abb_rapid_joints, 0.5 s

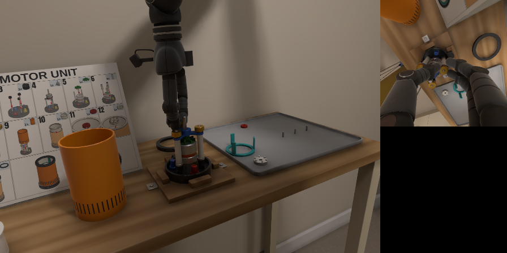R joints 93 24 -119 118 -65 -10 -130, 584 -57 135, 0 -1 -100, 65 -76 1, 12, tips 0 -18 176, 15 14 177, -15 18 178. Torso joints 923. Base. Camera 163 308 307, 68 -66 -32, -71 -70 -7
MoveAbsJ [93.4,24.2,-118.6,118.3,-65.0,-9.9,-129.7], vmax, fine, tool0;
g_MoveTo 11.5;
Set_thumb [0.0,-18.0,176.5];
Set_index [15.2,13.7,177.4];
Set_middle [-15.2,18.4,178.1];
Set_torso [923.5];
Set_base [0.0,0.0,0.0];

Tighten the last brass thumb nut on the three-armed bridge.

MoveAbsJ [90.7,26.4,-115.0,118.4,-68.0,-11.2,-81.4], vmax, fine, tool0;
g_MoveTo 0.4;
Set_thumb [0.0,3.7,166.7];
Set_index [15.2,-2.4,171.5];
Set_middle [-15.2,-0.6,170.6];
Set_base [0.1,0.0,0.0];
